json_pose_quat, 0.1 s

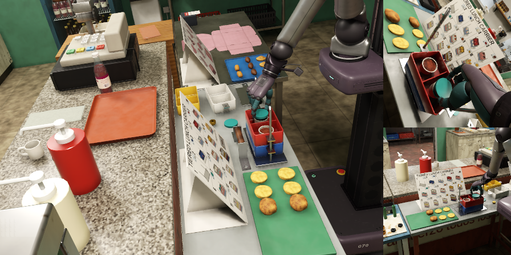R 439 134 132, 5 -7 -100, 82 57 0, 35, tips 15 13 124, 15 81 125, 6 45 63, -10 42 56, -22 41 51. Base. Camera 688 1254 872, 1 -83 -56, -99 7 -13
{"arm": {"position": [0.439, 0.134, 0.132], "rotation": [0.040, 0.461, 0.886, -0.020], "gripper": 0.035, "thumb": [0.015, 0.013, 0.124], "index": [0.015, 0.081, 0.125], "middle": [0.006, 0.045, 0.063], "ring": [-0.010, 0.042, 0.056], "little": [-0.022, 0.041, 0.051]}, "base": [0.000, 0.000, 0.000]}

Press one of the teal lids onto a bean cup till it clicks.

{"arm": {"position": [0.438, 0.133, 0.126], "gripper": 0.020, "thumb": [0.016, 0.026, 0.123], "index": [0.016, 0.069, 0.124], "ring": [-0.011, 0.042, 0.057], "little": [-0.021, 0.041, 0.052]}}
